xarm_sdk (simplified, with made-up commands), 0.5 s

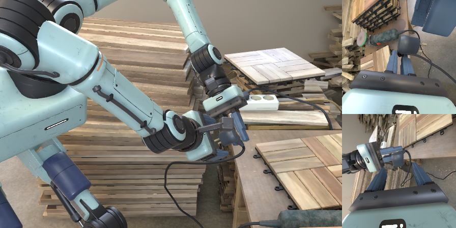R 304 312 624, -8 86 -51, 71 -31 -63, 71. L 320 395 591, 70 -26 -66, -70 -42 -58, 15. Camera 740 -318 1112, -59 65 -49, 74 67 0
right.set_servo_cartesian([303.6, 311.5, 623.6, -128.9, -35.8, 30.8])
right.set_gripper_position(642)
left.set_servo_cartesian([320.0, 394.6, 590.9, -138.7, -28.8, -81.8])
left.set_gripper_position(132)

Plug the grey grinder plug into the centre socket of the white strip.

right.set_servo_cartesian([301.6, 342.6, 607.0, -131.1, -34.6, 31.2])
right.set_gripper_position(470)
left.set_servo_cartesian([320.0, 394.5, 591.1, -138.7, -28.9, -81.8])
left.set_gripper_position(1)
